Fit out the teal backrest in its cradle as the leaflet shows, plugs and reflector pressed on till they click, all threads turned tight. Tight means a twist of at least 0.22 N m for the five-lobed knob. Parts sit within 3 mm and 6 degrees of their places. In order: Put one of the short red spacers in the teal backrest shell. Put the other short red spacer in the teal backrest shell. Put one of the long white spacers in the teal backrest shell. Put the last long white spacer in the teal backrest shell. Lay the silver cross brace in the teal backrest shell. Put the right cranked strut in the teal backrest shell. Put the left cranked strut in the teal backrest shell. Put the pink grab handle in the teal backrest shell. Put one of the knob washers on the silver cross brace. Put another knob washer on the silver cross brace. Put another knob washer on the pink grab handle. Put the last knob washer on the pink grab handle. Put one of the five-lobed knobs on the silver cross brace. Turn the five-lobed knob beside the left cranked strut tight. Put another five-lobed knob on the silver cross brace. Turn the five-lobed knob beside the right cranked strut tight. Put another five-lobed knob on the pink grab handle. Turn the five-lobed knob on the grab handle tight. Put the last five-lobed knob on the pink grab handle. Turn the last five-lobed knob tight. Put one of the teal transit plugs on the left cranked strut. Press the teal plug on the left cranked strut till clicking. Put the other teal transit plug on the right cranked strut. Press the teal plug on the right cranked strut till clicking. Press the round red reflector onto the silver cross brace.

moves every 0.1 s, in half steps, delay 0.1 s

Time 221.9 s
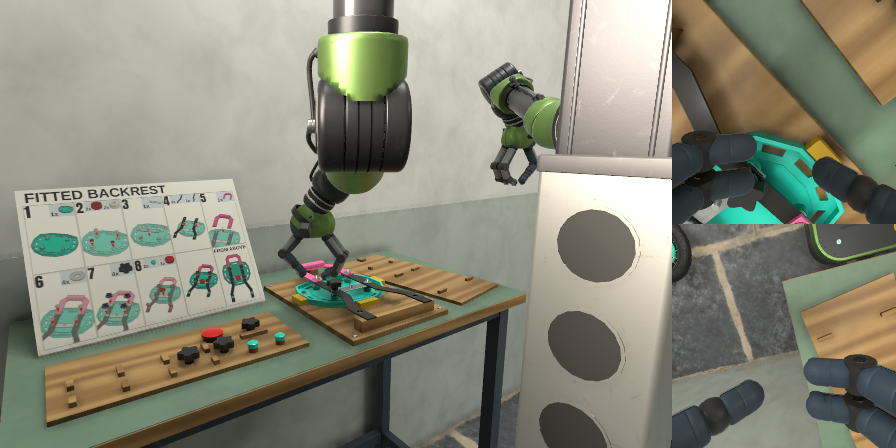C511 R609526505500600500410500456023t500480629i512520631m488520631e600495414 L487569456503600500400503506033t500526629i512476630m488475630e507497370

L421500415499378498500
L423500414499378498500
L423500414499378496500
L423500414501380498500
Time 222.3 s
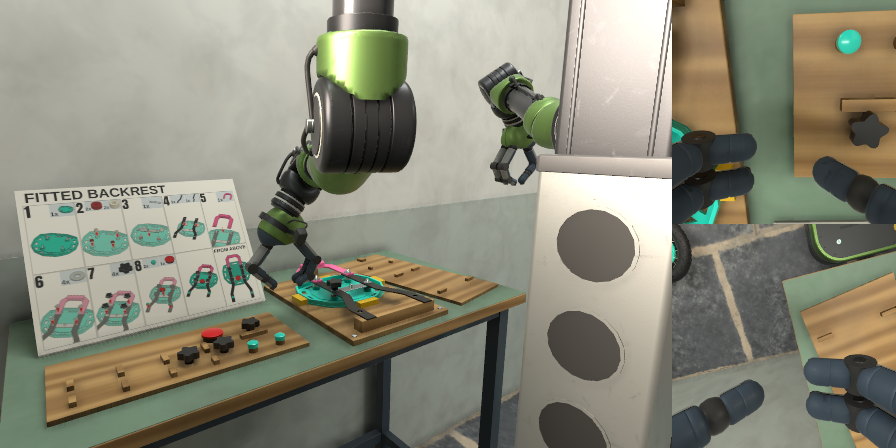C511 R609526505500600500410500456023t500480629i512520631m488520631e600495414 L473569440505600504426506433033t500526629i512476631m488475630e507497368

L423500414508382498500
L424500412513384500500
L426500411519384501500
L426500411522384504500
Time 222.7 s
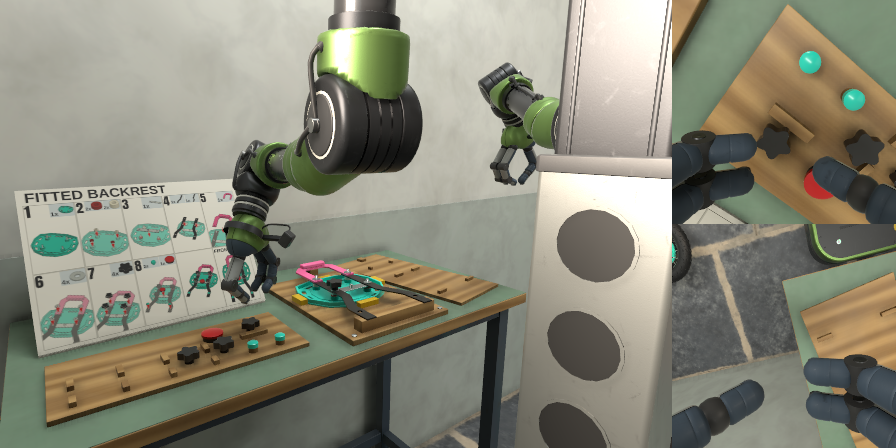C511 R609526505500600500410500456023t500480629i512520631m488520631e600495414 L461569428501599511478511403033t500526629i512476631m488475630e509497365

L427500413523382506500
L430510418516384504500
L435530427506392498500
L448548442495412491500
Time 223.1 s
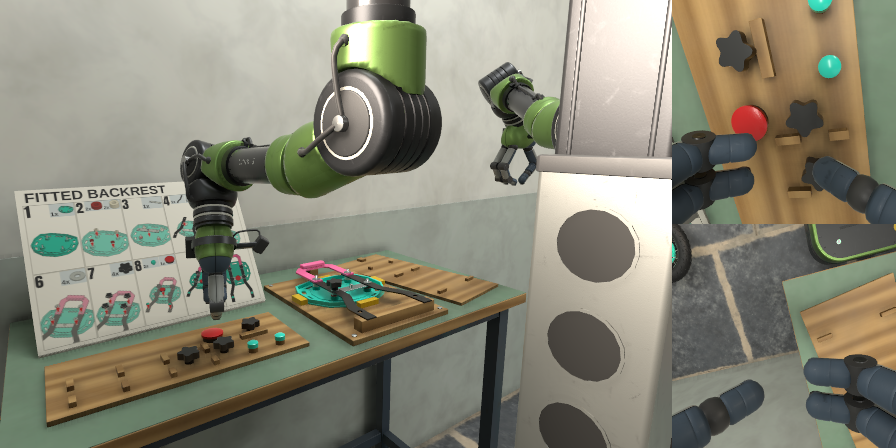C511 R609526505500600500410500456023t500480629i512520631m488520631e600495414 L449570414488597520543523413033t500526629i512476631m488475630e511496364

L465560464487442483500
L480554483484470482500
L492534494488488487500
L499514498
